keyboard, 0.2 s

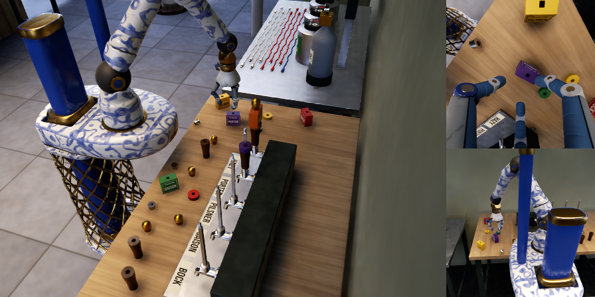R -8 821 1229, 0 100 0, 100 0 -4, 57, tips 0 -37 146, 31 18 146, -32 18 147. Base. Camera 941, -3 66 75, 100 4 0

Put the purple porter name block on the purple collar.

> a1 f12 w12
